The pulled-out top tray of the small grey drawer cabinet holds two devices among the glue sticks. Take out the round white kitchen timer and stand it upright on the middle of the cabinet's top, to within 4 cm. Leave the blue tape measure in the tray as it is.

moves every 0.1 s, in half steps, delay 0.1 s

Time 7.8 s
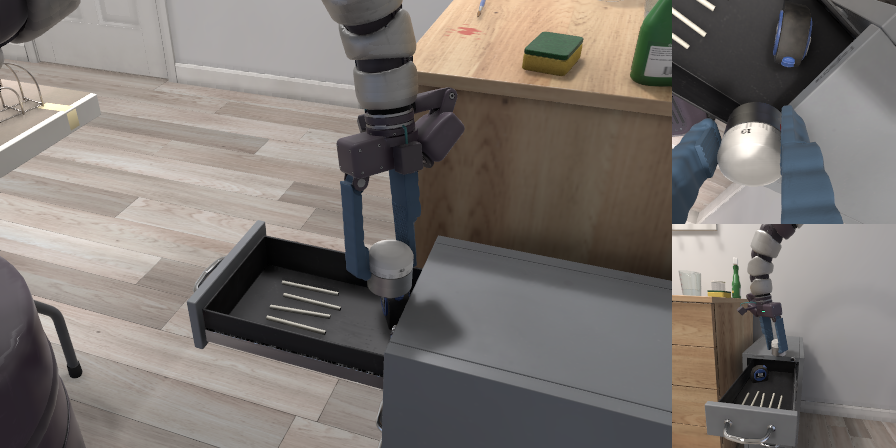C534 R521644440512597480586500551060e486523425

R531490496501464499500
R531492496501464499500
R527492494500466500500
R529492493500466500500
R529492493500464500500
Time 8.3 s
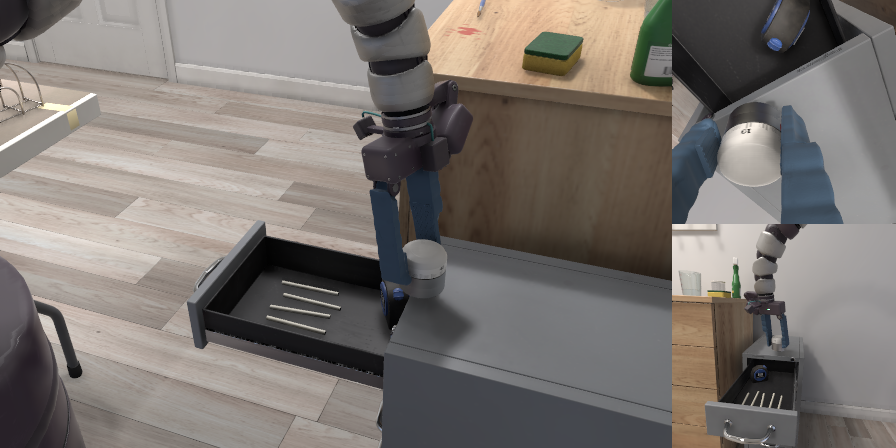C534 R530643439518597485564500577060e489522422

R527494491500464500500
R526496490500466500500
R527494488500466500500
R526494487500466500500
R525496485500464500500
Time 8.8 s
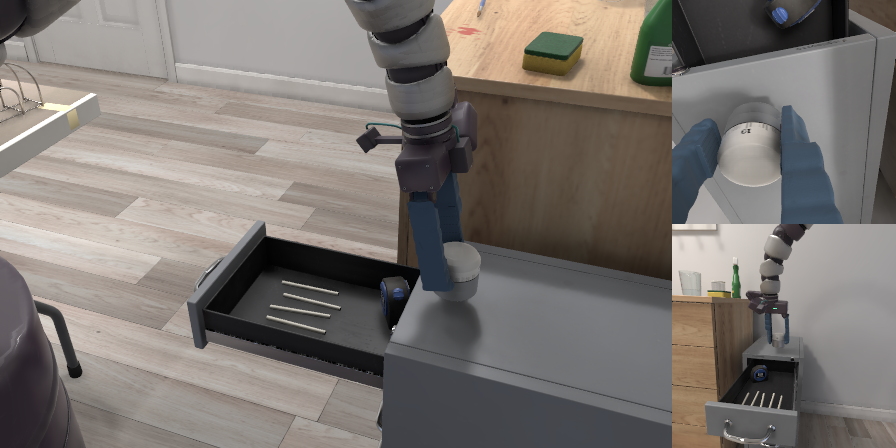C534 R538642437522597492535499594060e493520417

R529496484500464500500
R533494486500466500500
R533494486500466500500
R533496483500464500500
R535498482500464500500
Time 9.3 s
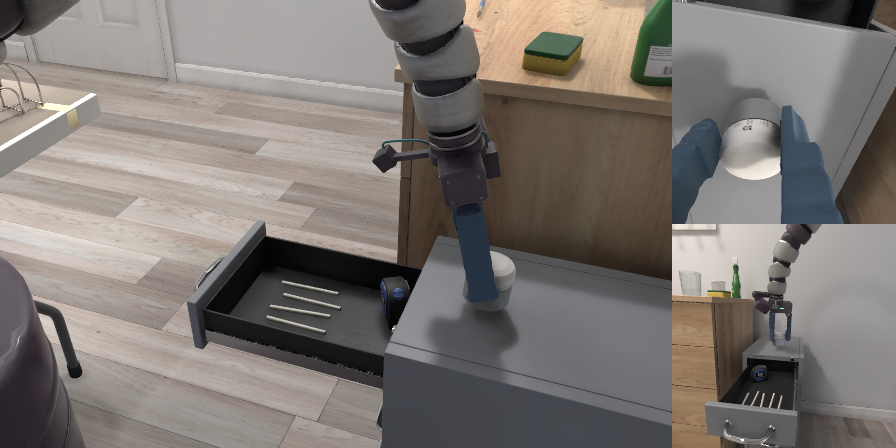C534 R546642433523597500502500600059e499520409

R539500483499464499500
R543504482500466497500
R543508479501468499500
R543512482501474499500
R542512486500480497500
